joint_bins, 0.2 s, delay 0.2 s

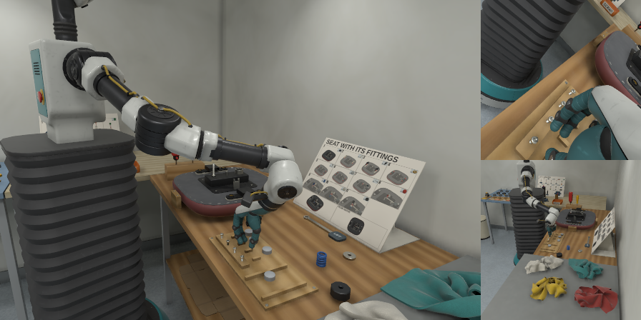R joints 1 66 55 101 -98 -123, 227 -606 53, 0 0 -100, 0 100 0, 20, tips 15 30 124, 24 64 125, 6 65 126, -10 40 66, -21 39 60. Torso joints 399. Base. Camera -282 -1133 473, 65 72 -26, 74 -67 2

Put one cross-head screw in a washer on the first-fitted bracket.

121 127 127 130 133 124 51 128 128 128 128 128 128 128 128 128 128 128 128 128 128 128 128 128 128 128
